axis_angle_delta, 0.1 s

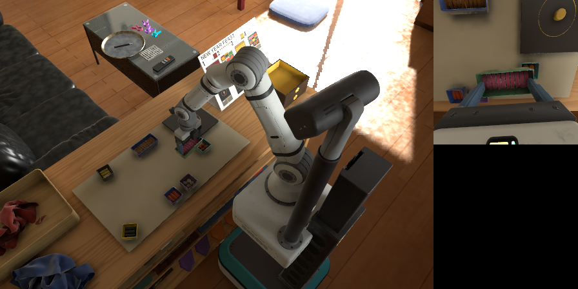R 480 123 131, 1 0 -100, 9 -100 0, 95. Base. Camera -212 643 1308, 42 -41 -81, -70 -71 0

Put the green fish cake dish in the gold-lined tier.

position: 0.5 -4.9 3.0; rotation: 0.00 0.01 -1.00 0.5; gripper: 9.9
